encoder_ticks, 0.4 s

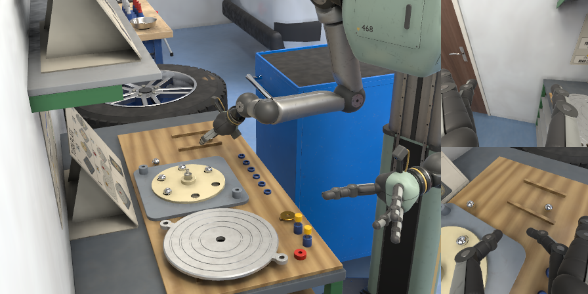R joints -14 -9 17 114 70 -42 77, 307 -527 96, 11 -72 -69, -98 -17 3, 42, tips 0 -31 145, 23 102 129, 0 29 147, -23 103 129. L joints -15 2 18 121 -31 -16 99, 578 262 308, 97 -21 -7, -22 -97 -11, 126, tips 0 76 145, 23 -102 129, 0 -74 147, -23 -102 129. Torso joints 866. Base. Camera 1357 813 916, -57 -69 -45, -76 65 -4
1883,1941,2246,3342,2839,1569,2922,42,0,-31,145,23,102,129,0,29,147,-23,103,129,1879,2071,2257,3430,1692,1863,3171,126,0,76,145,23,-102,129,0,-74,147,-23,-102,129,866,0,0,2048

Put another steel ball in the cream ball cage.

2005,1929,2406,3274,2906,1587,2886,42,0,-31,145,23,103,129,0,29,147,-23,102,129,1879,2071,2257,3429,1692,1864,3170,126,0,76,145,23,-102,129,0,-74,147,-23,-102,129,866,0,0,2048
